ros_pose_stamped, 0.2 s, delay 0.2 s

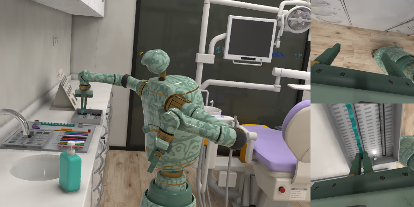R 433 -543 91, -1 0 -100, -97 25 1, 7. L 304 445 82, 32 -12 -94, -34 -94 0, 110. Base. Camera 784 1687 600, -35 -92 -19, -94 34 9
right_pose: {position: {x: 0.4327, y: -0.5431, z: 0.0910}, orientation: {x: 0.613, y: -0.790, z: -0.005, w: 0.003}}
right_gripper: {position: 0.0072}
left_pose: {position: {x: 0.3042, y: 0.4446, z: 0.0815}, orientation: {x: 0.970, y: -0.171, z: 0.170, w: 0.030}}
left_gripper: {position: 0.1100}
base: {forward: 0.0000, left: 0.0000, turn_left: 0.000}

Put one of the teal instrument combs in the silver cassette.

right_pose: {position: {x: 0.4245, y: -0.5730, z: 0.0542}, orientation: {x: 0.613, y: -0.790, z: -0.001, w: 0.003}}
right_gripper: {position: 0.0004}
left_pose: {position: {x: 0.3043, y: 0.4447, z: 0.0815}, orientation: {x: 0.970, y: -0.171, z: 0.170, w: 0.030}}
